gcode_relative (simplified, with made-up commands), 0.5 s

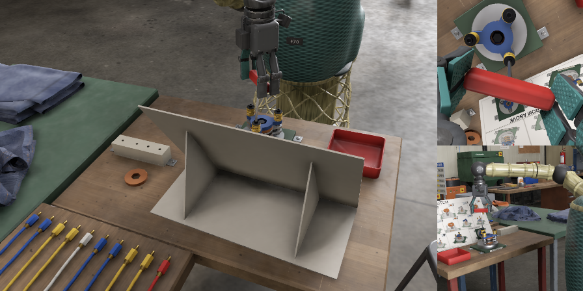R 780 49 212, 1 0 -100, 74 67 0, 83. Camera 1534 290 658, -71 -34 -62, -38 92 -7

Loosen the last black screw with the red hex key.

G91 G1 X-2.0 Y-4.7 Z0.1 A0.0 B0.3 C40.9 S73.0
